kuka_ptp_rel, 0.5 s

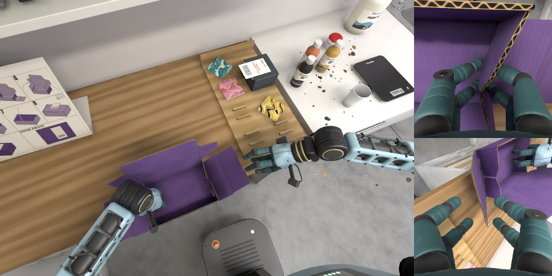R joints 50 60 -68 127 82 -44 -21, 394 -43 1025, 16 73 -66, 14 65 75, 45, tips 18 -38 131, 19 23 131, -19 23 131, -19 -24 131. L joints 39 71 -60 118 67 -81 -39, 382 297 917, 1 1 -100, -11 99 1, 0, tips 19 8 130, 19 -6 130, -19 -6 130, -19 8 130. Torso joints 786. Base. Camera 276 148 1638, 37 -12 -92, -29 -96 1

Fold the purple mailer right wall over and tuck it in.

R: PTP_REL {A1 -1.51, A2 -8.55, A3 -5.41, A4 -8.20, A5 -1.48, A6 1.95, A7 -7.13}
R: GRIP(29.0)
R: SET_thumb({thumb_x 0.0, thumb_y 12.9, thumb_z 0.0})
R: SET_index({index_x 0.0, index_y 2.0, index_z 0.1})
R: SET_middle({middle_x 0.0, middle_y 2.1, middle_z 0.0})
R: SET_ring({ring_x 0.0, ring_y -1.8, ring_z 0.0})
